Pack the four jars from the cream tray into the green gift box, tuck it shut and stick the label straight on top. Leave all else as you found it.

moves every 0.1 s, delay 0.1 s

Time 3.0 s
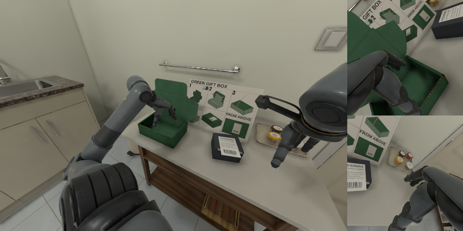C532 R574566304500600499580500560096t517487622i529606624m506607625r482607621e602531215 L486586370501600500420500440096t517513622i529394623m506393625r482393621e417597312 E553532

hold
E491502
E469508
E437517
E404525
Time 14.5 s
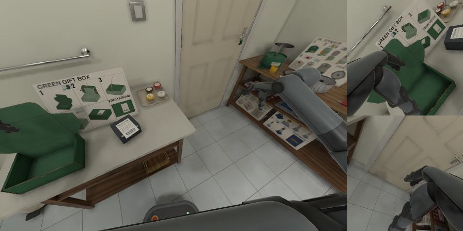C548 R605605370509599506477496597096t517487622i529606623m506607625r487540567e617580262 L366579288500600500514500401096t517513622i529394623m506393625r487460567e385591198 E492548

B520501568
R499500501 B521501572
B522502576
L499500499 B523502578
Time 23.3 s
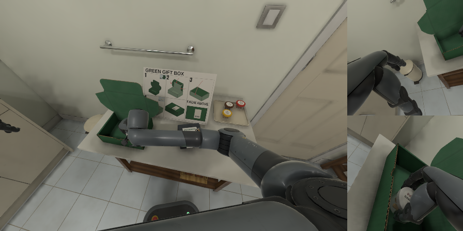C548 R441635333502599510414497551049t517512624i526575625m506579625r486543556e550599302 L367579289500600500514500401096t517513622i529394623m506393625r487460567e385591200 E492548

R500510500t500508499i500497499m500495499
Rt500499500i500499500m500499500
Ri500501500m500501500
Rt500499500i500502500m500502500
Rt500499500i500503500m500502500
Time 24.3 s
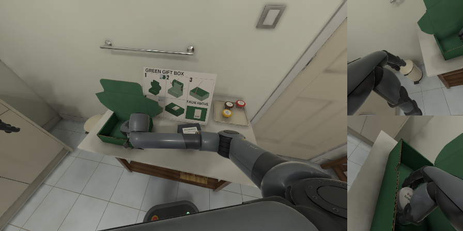C548 R441638333502599510414497551066t517504624i527587625m506587625r487542560e550599301 L367579289500600500514500401096t517513622i529394623m506393625r487460567e385591200 E492548

R500492500r500499505
R500478500r500499504
R503464500t500495500i501506500m500506500e502487510
R509456500t500492500i501508500m500508500e506484512
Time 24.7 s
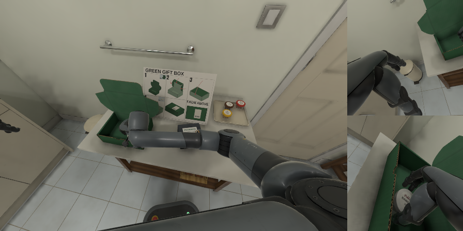C548 R441631332502599510414497551066t517505624i527588625m506588625r487540566e550597304 L367579289500600500514500401096t517513622i529394623m506393625r487460567e385591200 E492548

R521460500500499500500e517487509
R537472500500498500500
R549483501499498500500i500501500
R553489502
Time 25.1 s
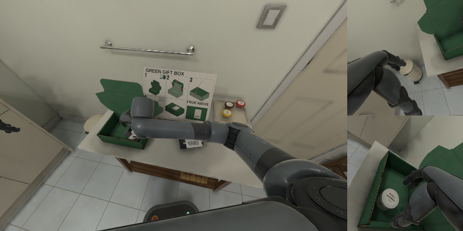C548 R453616333501599511413496549082t517497624i528595625m506596625r487540566e563593305 L367579289501600500514500401096t517513622i529394623m506393625r487460567e385591200 E492548

R553491503
R552493503500500499500
R552494504500501499500
R553495505
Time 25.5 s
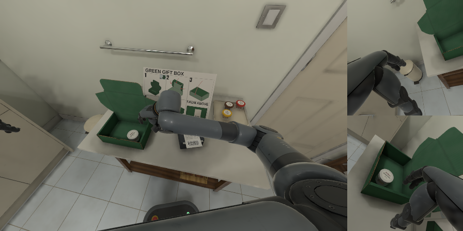C548 R476613334501599510413496549082t517497624i528596625m506596625r487540566e583591298 L367579289501600500514500401096t517513622i529394623m506393625r487460567e385591200 E492548

R554496506500502499500
R554498507500503499500e544483473
R553498508500504499500e541480471
R552499509500504499500e537479469
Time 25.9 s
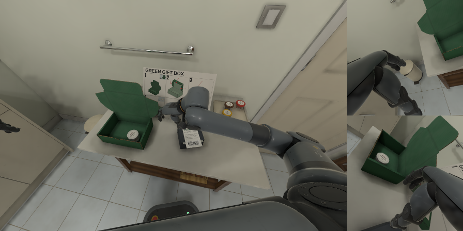C548 R499611337502599511415496552082t517497624i528596625m506596625r487540566e603585286 L367579289501600500514500401096t517513622i529394623m506393625r487460567e384591200 E492548

R551500510501505499500e534477468
R552500511501506499500e530476467
R552500511500506499500e526474467
R551502512500506499500
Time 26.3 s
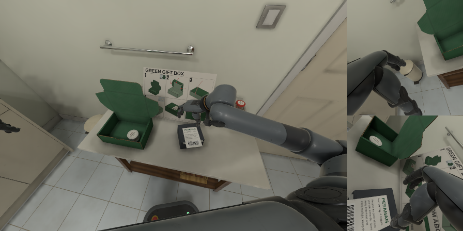C548 R522610341503599512419496559082t517497624i528596625m506596625r487540566e616574272 L367579289501600500514500401096t517513622i529394623m506393625r487460567e385591200 E492548

R551503514501507499500
R550504515501508499500
R550505517501508499500
R549505518502509499500
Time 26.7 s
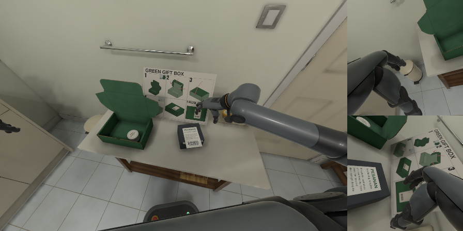C548 R544612348505599512426496567082t517497624i528596625m506596625r487540566e622564260 L367579289501600500514500401096t517513622i529394623m506393625r487460567e385591200 E492548

R548507520502510499500
R547508522501511498500
R544510525502512498500
R541512528502513498500
